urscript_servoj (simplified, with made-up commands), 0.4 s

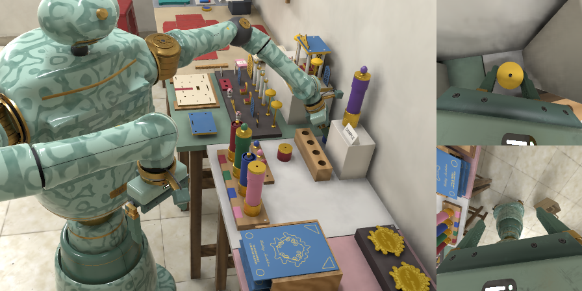R joints 122 29 -100 107 -102 104 -137, 435 -96 284, 0 0 -100, 0 -100 0, 110. L joints 82 91 -110 74 97 -28 -154, 400 722 41, 46 27 -84, 50 -86 0, 46. Torso joints 313. Base. Camera 902 -482 941, -51 60 -61, 75 66 4
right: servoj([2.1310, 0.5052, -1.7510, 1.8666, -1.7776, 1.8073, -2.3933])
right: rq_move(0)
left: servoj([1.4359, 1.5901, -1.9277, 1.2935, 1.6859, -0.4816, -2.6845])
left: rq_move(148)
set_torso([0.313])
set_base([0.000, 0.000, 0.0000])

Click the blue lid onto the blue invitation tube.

right: servoj([2.1360, 0.5054, -1.7492, 1.8663, -1.7755, 1.8109, -2.3949])
left: servoj([1.5908, 1.7181, -1.7093, 1.4264, 1.6975, -0.9601, -2.5036])
left: rq_move(169)
set_torso([0.311])
set_base([0.000, 0.000, -0.0001])
